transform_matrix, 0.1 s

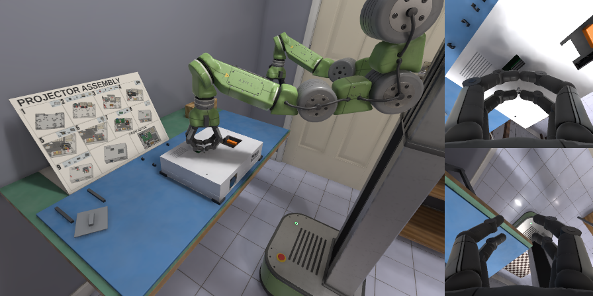R 470 -257 129, -1 0 -100, -70 -72 0, 47, tips 18 -32 147, 18 32 147, -18 31 146, -18 -32 147. L 470 350 103, 1 -1 -100, -71 -71 0, 0, tips 18 8 130, 18 -6 130, -18 -10 132, -18 10 132. Base. Camera 94 865 506, 43 -73 -53, -84 -54 6
right matrix: 0.716 -0.699 -0.006 0.470 -0.699 -0.716 0.001 -0.257 -0.006 0.003 -1.000 0.129; gripper: 0.047; thumb: 0.018 -0.032 0.147; index: 0.018 0.032 0.147; middle: -0.018 0.031 0.146; ring: -0.018 -0.032 0.147
left matrix: 0.709 -0.705 0.006 0.470 -0.705 -0.709 -0.007 0.350 0.009 0.000 -1.000 0.103; gripper: 0.000; thumb: 0.018 0.008 0.130; index: 0.018 -0.006 0.130; middle: -0.018 -0.010 0.132; ring: -0.018 0.010 0.132
base: 0.000 0.000 0.000

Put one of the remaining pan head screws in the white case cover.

right matrix: 0.716 -0.698 -0.006 0.470 -0.698 -0.716 0.001 -0.257 -0.005 0.004 -1.000 0.129; gripper: 0.048
left matrix: 0.709 -0.705 -0.001 0.439 -0.705 -0.709 -0.002 0.387 0.001 0.003 -1.000 0.102; thumb: 0.018 0.007 0.130; index: 0.018 -0.006 0.129; middle: -0.018 -0.006 0.130; ring: -0.018 0.006 0.130
